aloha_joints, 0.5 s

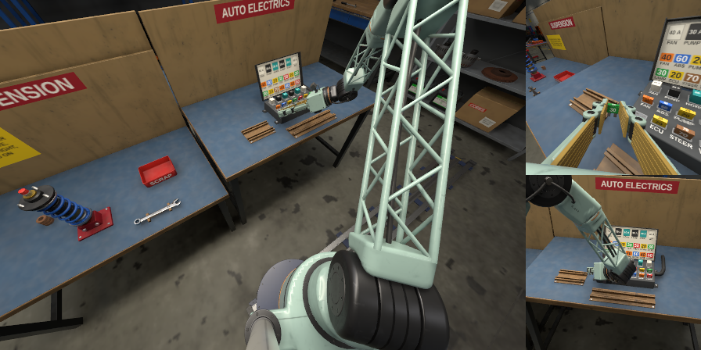R joints 19 55 96 76 61 49, 914 4 959, 31 79 -53, 84 -49 -23, 28. Torso joints 166. Base. Camera 51 203 1585, 57 -5 -82, -9 -100 0
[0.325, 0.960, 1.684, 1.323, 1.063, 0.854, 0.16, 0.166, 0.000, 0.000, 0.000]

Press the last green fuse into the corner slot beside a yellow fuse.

[0.341, 1.017, 1.898, 1.943, 1.232, 0.373, 0.10, 0.166, 0.000, 0.000, 0.000]
